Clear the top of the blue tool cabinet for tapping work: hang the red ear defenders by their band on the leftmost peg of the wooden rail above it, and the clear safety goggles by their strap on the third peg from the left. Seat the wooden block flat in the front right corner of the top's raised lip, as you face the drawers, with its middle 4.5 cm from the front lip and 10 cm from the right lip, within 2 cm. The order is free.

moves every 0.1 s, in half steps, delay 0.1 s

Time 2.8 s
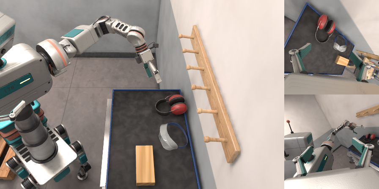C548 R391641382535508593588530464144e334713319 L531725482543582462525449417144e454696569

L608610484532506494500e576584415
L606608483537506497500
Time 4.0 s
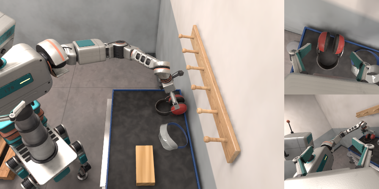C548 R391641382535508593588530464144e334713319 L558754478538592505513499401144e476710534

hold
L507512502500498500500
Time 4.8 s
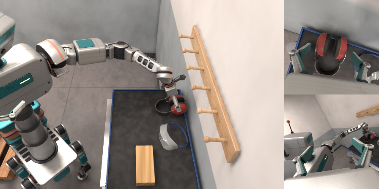C548 R391641382535508593588530464144e334713319 L564765479538592506515500401144e477711532

L522554503
L513536502
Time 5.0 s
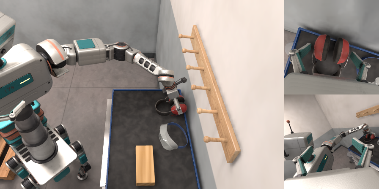C548 R391641382535508593588530464144e334713319 L566770479538593506515500401144e477712530

hold
hold
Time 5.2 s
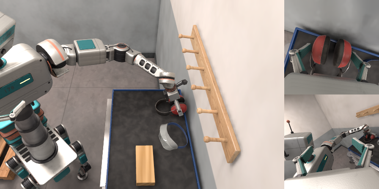C548 R391641382535508593588530464144e334713319 L567773480538592506515500401144e477713530

L501502502500500500460
L501502502500500500460
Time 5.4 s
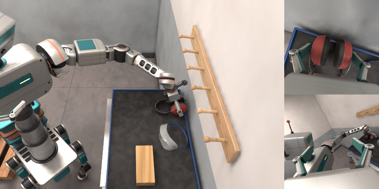C548 R391641382535508593589530464144e334713319 L567774480538592506515500401144e477713530

L501500502500500500460
L500500500500500500460
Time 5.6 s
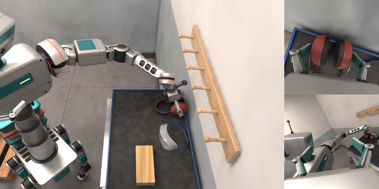C548 R391641382535508593589530464144e334713319 L567774480538592506515500401126e477713530

L500500500500500500490
L500500500500500500490
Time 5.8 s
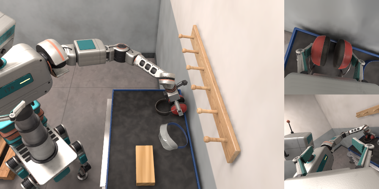C548 R391641382535508593589530464144e334713319 L567774480538592505515500401125e477713530

L500500500500500500490
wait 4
L500482500
L500464500
